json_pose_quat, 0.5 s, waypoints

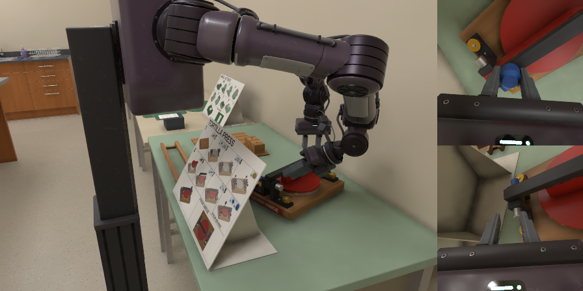R 399 -88 956, -56 55 -61, 82 28 -50, 31. L 561 37 953, 0 0 -100, -92 38 0, 30. Base. Camera -99 -824 1396, 32 87 -37, 94 -35 -2
{"right": {"position": [0.399, -0.088, 0.956], "rotation": [0.440, -0.601, -0.667, -0.020], "gripper": 0.031}, "left": {"position": [0.561, 0.037, 0.953], "rotation": [0.002, -0.555, 0.832, 0.000], "gripper": 0.030}, "base": [0.000, 0.000, 0.000]}

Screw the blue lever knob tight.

{"right": {"rotation": [0.439, -0.601, -0.667, -0.019]}, "left": {"position": [0.561, 0.037, 0.952], "rotation": [0.001, -0.629, 0.777, 0.001], "gripper": 0.042}}
